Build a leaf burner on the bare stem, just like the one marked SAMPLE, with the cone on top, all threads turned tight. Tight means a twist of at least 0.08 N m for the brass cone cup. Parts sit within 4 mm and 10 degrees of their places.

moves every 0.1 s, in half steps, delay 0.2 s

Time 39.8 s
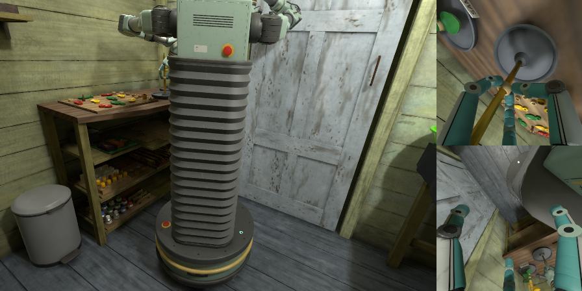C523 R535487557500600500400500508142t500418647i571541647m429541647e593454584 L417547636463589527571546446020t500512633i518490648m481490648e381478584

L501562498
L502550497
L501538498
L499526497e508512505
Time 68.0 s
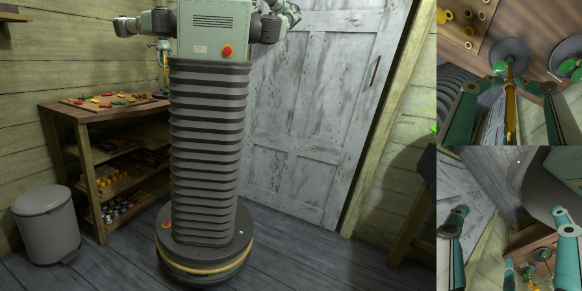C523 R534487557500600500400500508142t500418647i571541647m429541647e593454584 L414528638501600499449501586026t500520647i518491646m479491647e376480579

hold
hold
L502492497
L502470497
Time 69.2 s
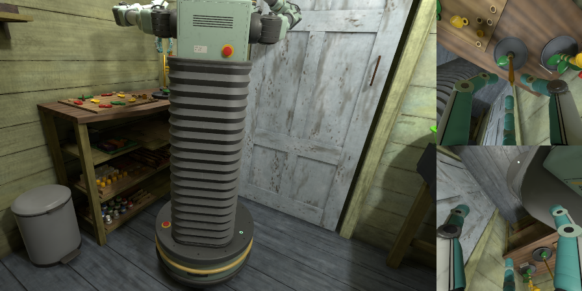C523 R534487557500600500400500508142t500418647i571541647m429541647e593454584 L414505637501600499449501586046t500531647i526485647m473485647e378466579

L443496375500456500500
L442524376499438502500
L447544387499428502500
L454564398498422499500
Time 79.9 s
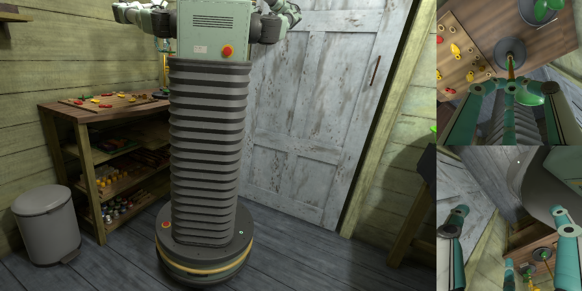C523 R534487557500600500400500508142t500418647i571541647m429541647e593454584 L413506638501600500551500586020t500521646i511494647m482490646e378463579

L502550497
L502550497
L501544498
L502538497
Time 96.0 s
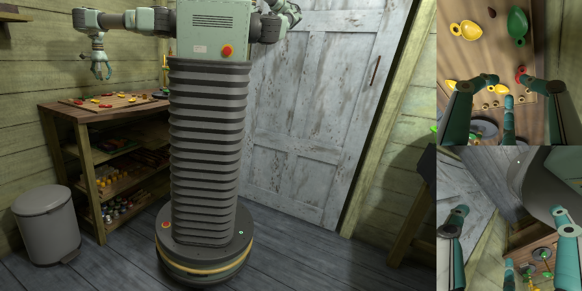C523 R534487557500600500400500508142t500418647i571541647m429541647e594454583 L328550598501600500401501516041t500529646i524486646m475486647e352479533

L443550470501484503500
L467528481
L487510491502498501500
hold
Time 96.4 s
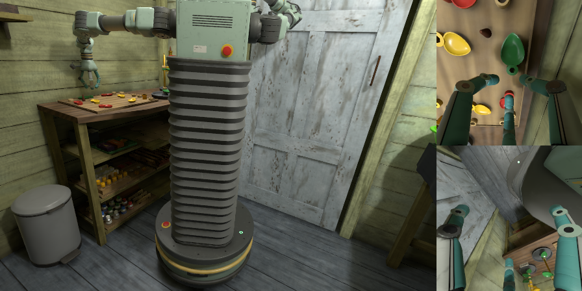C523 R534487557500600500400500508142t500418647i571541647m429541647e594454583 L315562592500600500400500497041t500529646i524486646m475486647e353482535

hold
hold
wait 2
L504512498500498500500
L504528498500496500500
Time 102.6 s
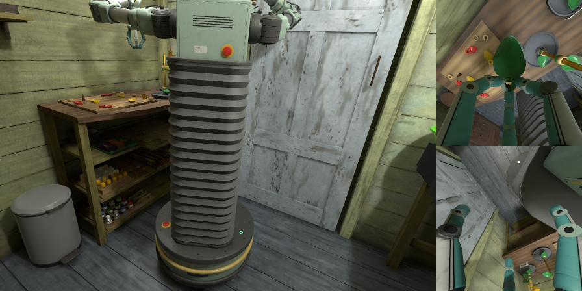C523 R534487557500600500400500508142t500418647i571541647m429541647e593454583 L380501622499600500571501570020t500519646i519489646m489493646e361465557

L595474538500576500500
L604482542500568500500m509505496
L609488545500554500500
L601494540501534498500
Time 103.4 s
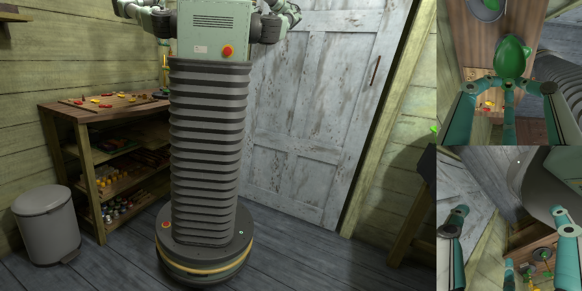C523 R535487558500600500400500508142t500418647i571541647m429541647e593454584 L414495636499600499600501507020t500519646i519489646m488493646e378456577

hold
hold
L502512497502500497500
L501528496505500496500
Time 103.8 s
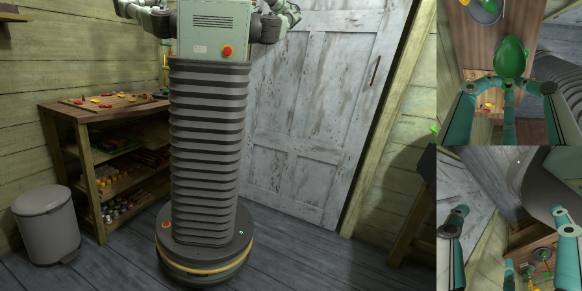C523 R534487557500600500400500508142t500418647i571541647m429541647e593454584 L415495637499600500600501507020t500519646i519489646m488493646e380456579

L499544494
L498548496
L502552497e493542503
L502552497e495542504
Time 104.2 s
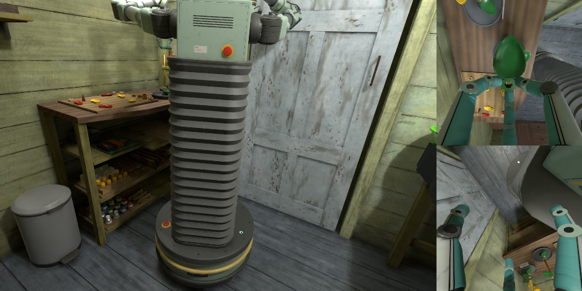C523 R534487557500600500400500508142t500418647i571541647m429541647e593454584 L414501637501600502600499507020t500519646i519489646m488493646e377460578

L502552497
L502552497
L502552497
L502552497
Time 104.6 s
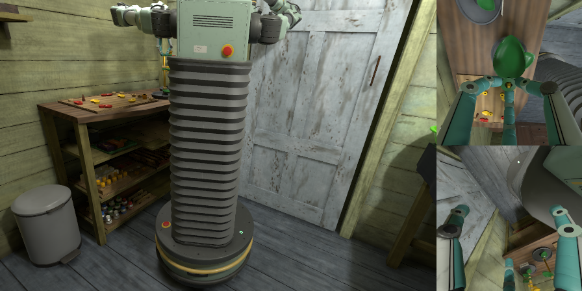C523 R534487557500600500400500508142t500418647i571541647m429541647e593454584 L414510637501600502600499507020t500519646i519489646m488493646e376467578

L502546497
L502538497
L501526496
L501518496
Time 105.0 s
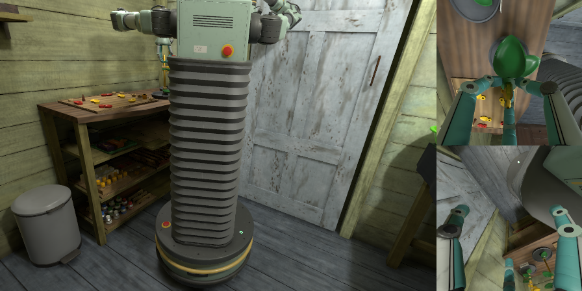C523 R534487557500600500400500508142t500418647i571541647m429541647e593454584 L415520637501600502600499507020t500519646i519489646m489493646e375472577

L502512497
L502510497
L501508498
L499508497
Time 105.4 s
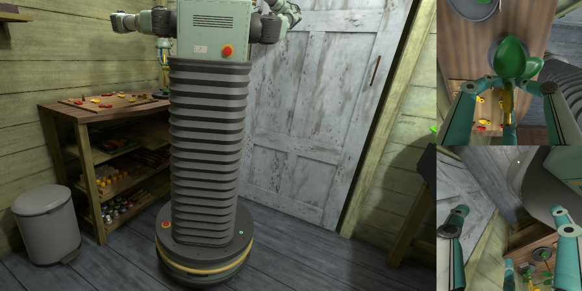C523 R534487557500600500400500508142t500418647i571541647m429541647e593454584 L415525637501600502600499507020t500519646i519489646m489493646e374475577

L502510497
L502510497
hold
hold
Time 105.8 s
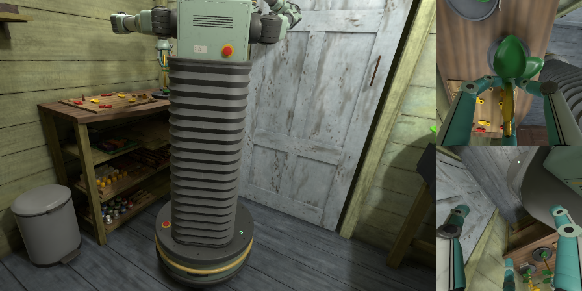C523 R534487557500600500400500508142t500418647i571541647m429541647e593454584 L415527637501600502600499507020t500519646i519489646m489493646e374476577

hold
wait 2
Lt500496499i494503498m505502498
Lt500501500i499500500m501500500
Lt500501500i501499500m499499500
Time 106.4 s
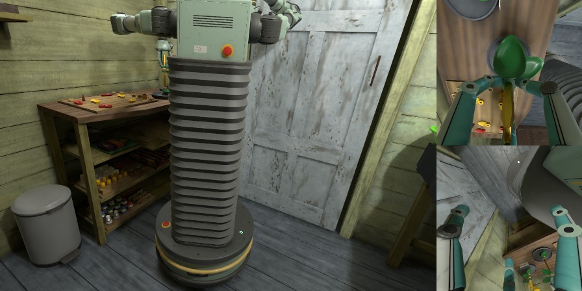C523 R534487557500600500400500508142t500418647i571541647m429541647e593454584 L415528637501600502600499507020t500519646i519489646m489493646e374477577

Lt500502500i502499500m498499500
Lt500503500i503498500m496498500
Lt500507500i506496500m490494500
Lt500506500m489494500
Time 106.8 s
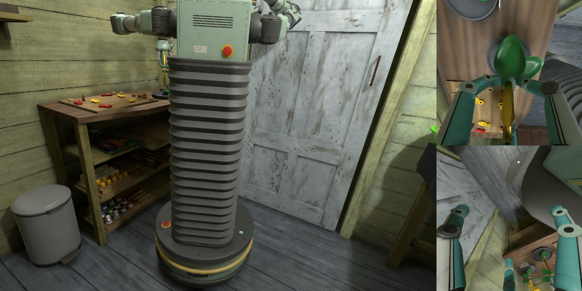C523 R534487557500600500400500508142t500418647i571541647m429541647e593454584 L415528637501600502600499507025t500522647i521488647m487492647e374477577

Lt500503500i502499500
Lt500501500i499501500
hold
L501482498
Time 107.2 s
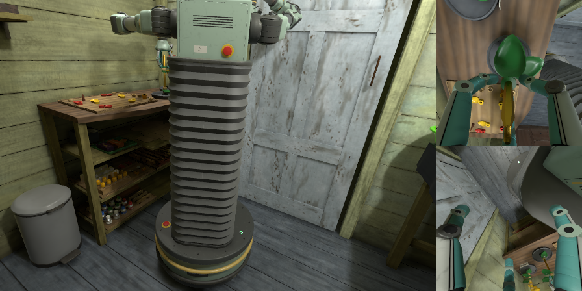C523 R534487557500600500400500508142t500418647i571541647m429541647e593454584 L415528636501600502600499507040t500528647i526485647m477487647e374477577

L501456498
L502426497
L502406497
L499396497500502500500
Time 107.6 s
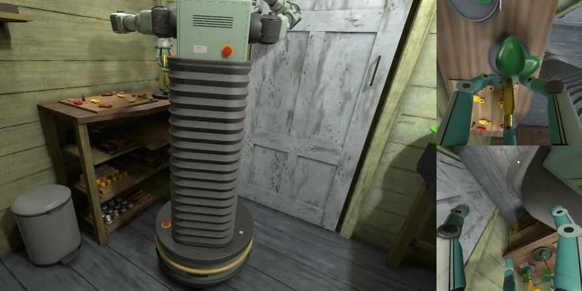C523 R534487557500600500400500508142t500418647i571541647m429541647e593454584 L414525637501600502600499507040t500528647i524486647m476486647e374475577

L492394497
L470406495
L435426493
L396458492
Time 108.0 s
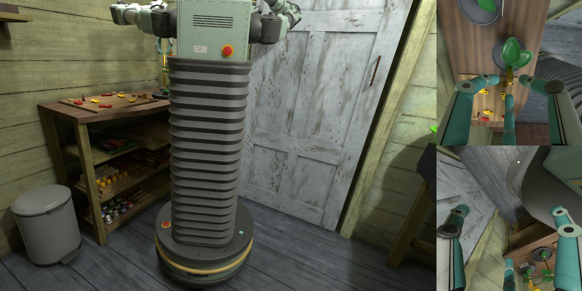C523 R534487557500600500400500508142t500418647i571541647m429541647e593454584 L413505637501600503600498506040t500528647i524486647m476486647e376465577

L368488490500498500500
L359524489499498502500
L366558489499498502500
L381588489499498502500
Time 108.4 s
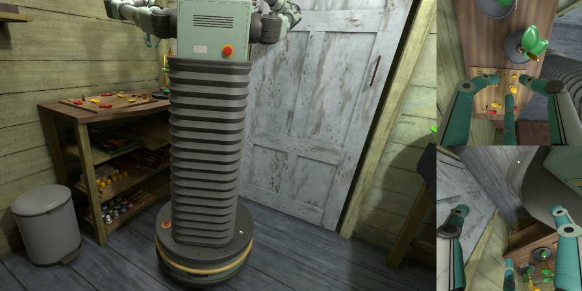C523 R535487557500600500400500508142t500418647i571541647m429541647e593454584 L394499636502600502600498506040t500528647i524486647m476486647e372459571

L397608490499498502500
L409620489499498502500
L417626489
L421630489499498502500
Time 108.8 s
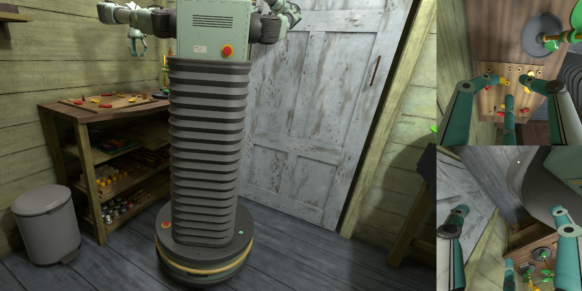C523 R534487557500600500400500508142t500418647i571541647m429541647e593454584 L372516634501600501600498507040t500528647i524486647m476486647e365466564

L423632490
L429628492501498503500
L434618491
L443600492
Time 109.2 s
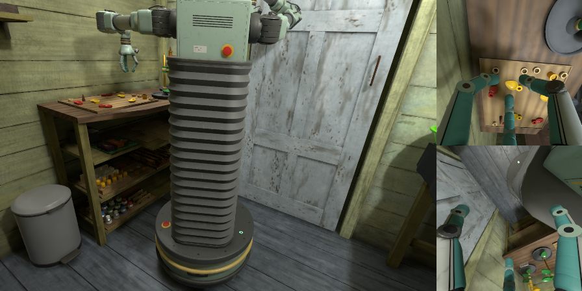C523 R534487557500600500400500508142t500418647i571541647m429541647e593454584 L356541633501600500600499509040t500528647i524486647m476486647e363477562

L452582493
L468556494
L484528495
hold
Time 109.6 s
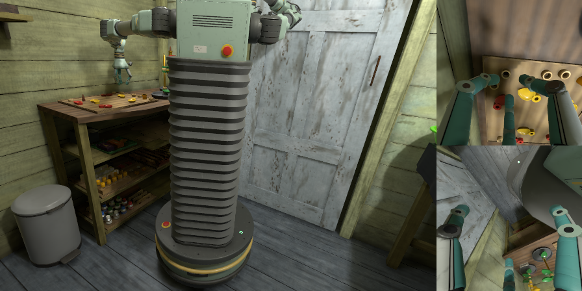C523 R534487557500600500400500508142t500418647i571541647m429541647e593454584 L346560632500600500600500509040t500528647i524486647m476486647e365485565

hold
hold
hold
hold
L504494498
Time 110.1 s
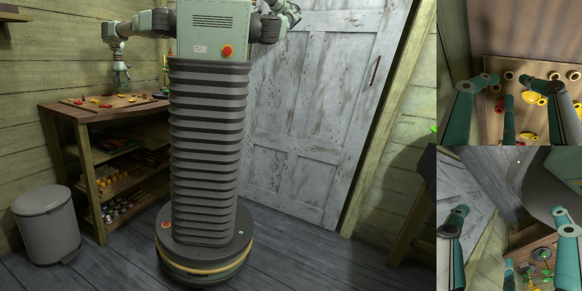C523 R534487557500600500400500508142t500418647i571541647m429541647e593454584 L344562632500600500600500509040t500528647i524486647m476486647e366488566

hold
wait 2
L504512498
L503528499
L501542498
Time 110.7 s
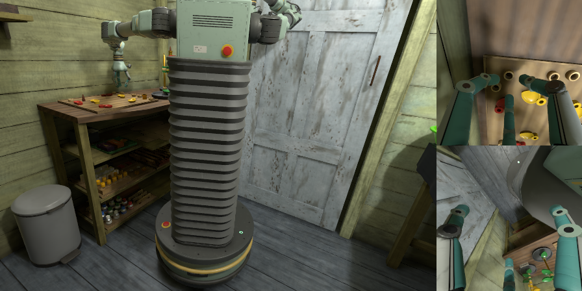C523 R534487557500600500400500508142t500418647i571541647m429541647e593454584 L344562632500600500600500509040t500528647i524486647m476486647e366487566

L501544498499500502500
L502538497
L502528497
L501514496
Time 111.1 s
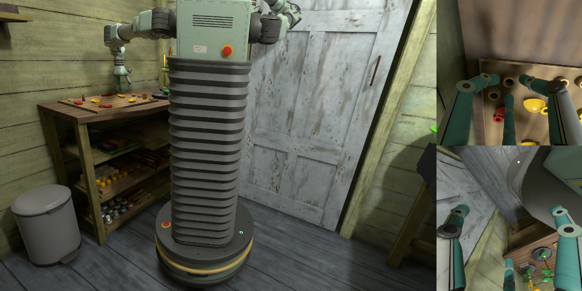C523 R534487557500600500400500508142t500418647i571541647m429541647e593454584 L344570632500600500600500509040t500528647i524486647m476486647e368491568

hold
hold
hold
Lt500495500i496502500m505503500
hold
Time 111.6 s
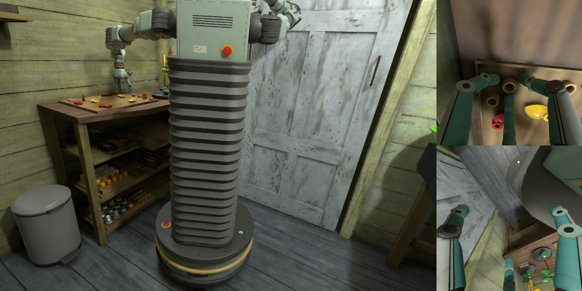C523 R534487557500600500400500508142t500418647i571541647m429541647e593454584 L344573632500600500600500509040t500528647i524486647m476486647e369493569

Lt500495500i496502500
Lt500495500i496503500m505503500
Lt500495500i496503500m505503500
Lt500495500i496503500m505503500
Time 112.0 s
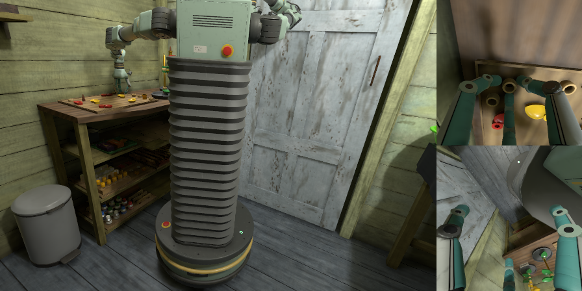C523 R534487557500600500400500508142t500418647i571541647m429541647e593454584 L344573632500600500600500509030t500523647i520488647m480489647e369493569

Lt500495500i495502500m505503500
Lt500498499i497501499m504502498
Lt500495497i493504496m508504495
Lt500492495i489507493m512507493
hold
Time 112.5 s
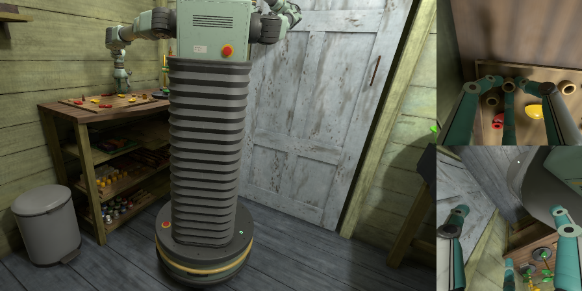C523 R534487557500600500400500508142t500418647i571541647m429541647e593454584 L344573632500600500600500509023t500519647i518490647m484491648e369493569

Lm510506495
Lt500492497
Li489505495
hold
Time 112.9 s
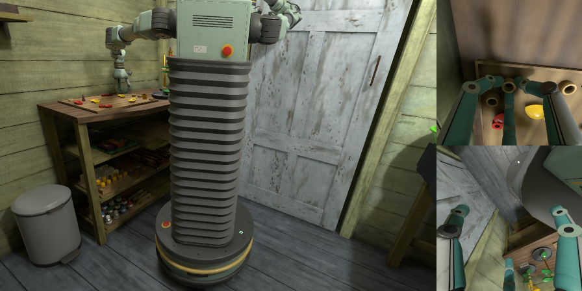C523 R534487557500600500400500508142t500418647i571541647m429541647e593454584 L344573632500600500600500509021t500518646i517491646m485492646e369493569

hold
L504476498
L504454498
L507426497
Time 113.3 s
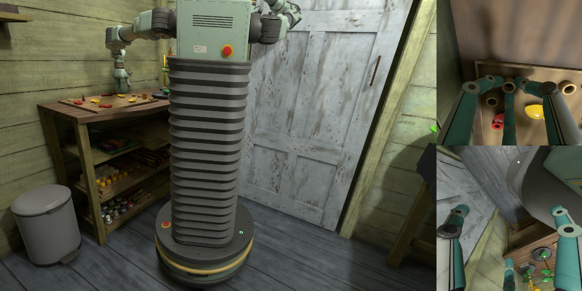C523 R534487557500600500400500508142t500418647i571541647m429541647e593454584 L344573632500600500600500509021t500518646i517490646m485492646e369493569

L514406497
L532386499
L551372502
L567366503
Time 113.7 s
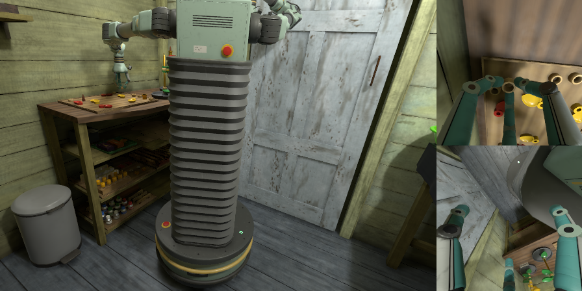C523 R534487557500600500400500508142t500418647i571541647m429541647e593454584 L345562632499600500600501509021t500518646i517490646m485492646e366487566

L576366504
L580366505i490507495m511505495
L580366505
L580366505
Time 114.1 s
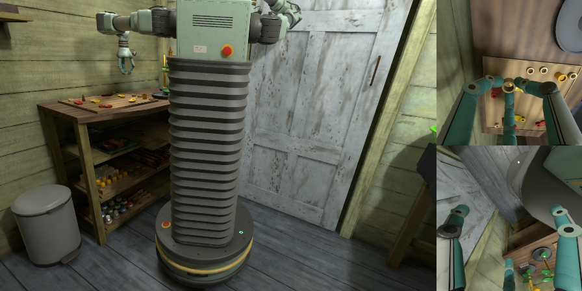C523 R534487557500600500400500508142t500418647i571541647m429541647e593454583 L356539633499600500600501509021t500518646i517490646m485492646e363477562

L582366506
L592374505
L605388507498500499500
L622412508
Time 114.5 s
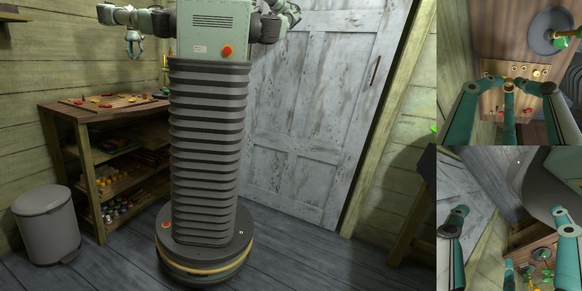C523 R534487557500600500400500508142t500418647i571541647m429541647e593454584 L369518634499600500600501509021t500518646i517491646m485491646e365467564

L636436508e547470552
L636462508e548486555
L629482508
L608494506
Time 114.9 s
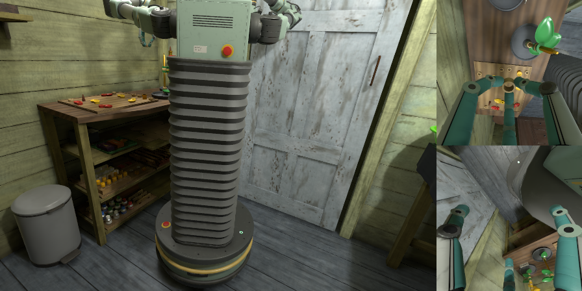C523 R534487557500600500400500508142t500418647i571541647m429541647e593454584 L392497636499600500600501509021t500518646i517491646m485491646e372457571

L586496504
L552496501
Li489505495m510505495
L507498497
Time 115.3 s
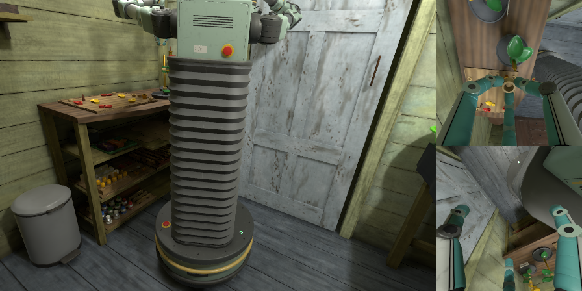C523 R534487558500600500400500508142t500418647i571541647m429541647e593454584 L412495638499600499600501509021t500518646i517491646m485491646e379457579

hold
hold
hold
hold
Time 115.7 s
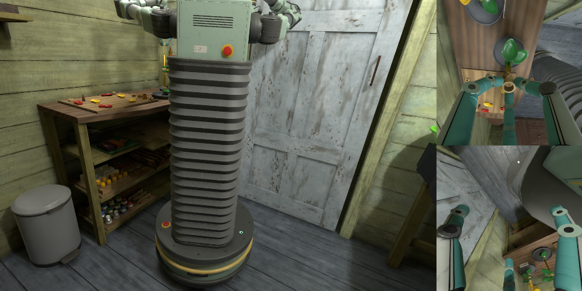C523 R534487557500600500400500508142t500418647i571541647m429541647e593454584 L415495638500600499600500509021t500518646i517491646m485491646e380457580

L499512497
L498528496
L498542496
L501548496
L502552497
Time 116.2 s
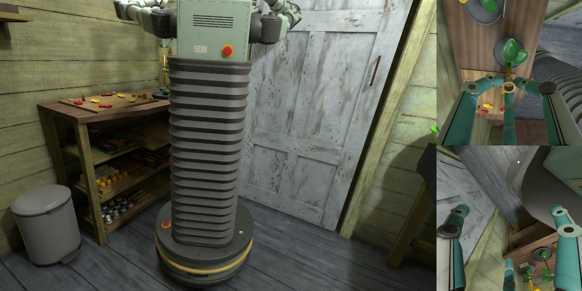C523 R535487557500600500400500508142t500418647i571541647m429541647e593454584 L415498638500600499600500509021t500518646i517491646m485491646e380458580

L502552497
L502552497
L502552497501500498500
L501552498
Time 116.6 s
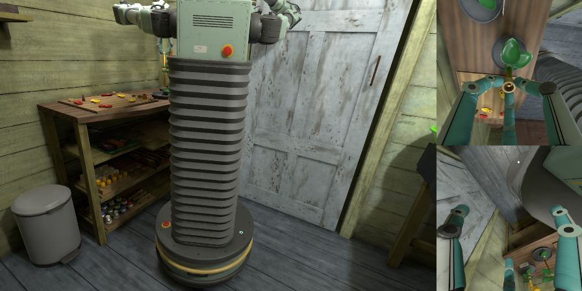C523 R534487557500600500400500508142t500418647i571541647m429541647e593454584 L415509638500600499600500509021t500518646i517491646m485491646e378464580

L501550498
L502544497
L502536497
L502526497
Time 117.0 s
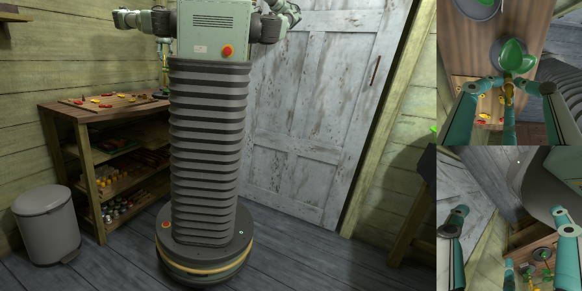C523 R534487557500600500400500508142t500418647i571541647m429541647e593454584 L415519638500600500600500509021t500518646i517491646m485491646e377470579

L502518497
L502512497
L502508497e504514505
L501508498
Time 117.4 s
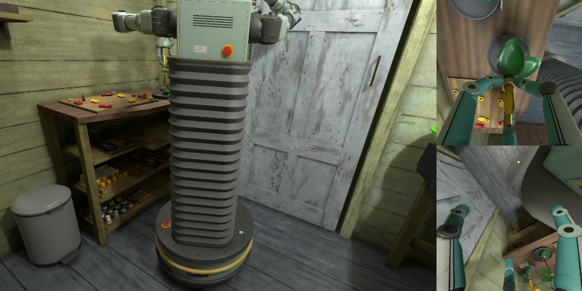C523 R534487557500600500400500508142t500418647i571541647m429541647e593454584 L415524638501600500600500509021t500518646i517491646m485491646e376474579

L501510498
L501510498
L502508497
L502504497
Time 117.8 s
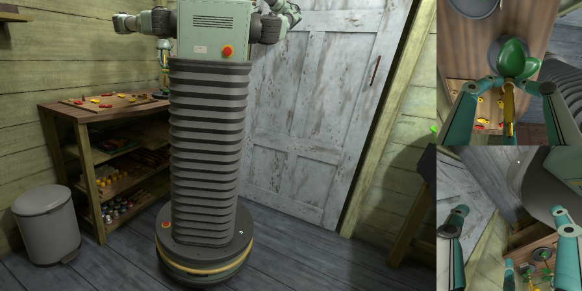C523 R534487557500600500400500508142t500418647i571541647m429541647e593454584 L415526638501600500600499509021t500518646i517491646m485491646e376476579

hold
hold
L501498498
hold
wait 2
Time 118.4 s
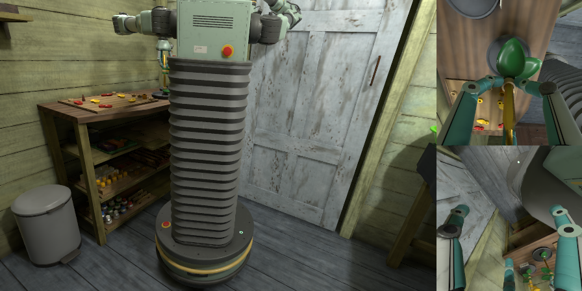C523 R534487557500600500400500508142t500418647i571541647m429541647e593454584 L415528638501600500600499509021t500518646i517491646m485491646e376477579

L499498497
hold
hold
Lt501493497i491504496m508504496
Lt500497499i497502499m503502499
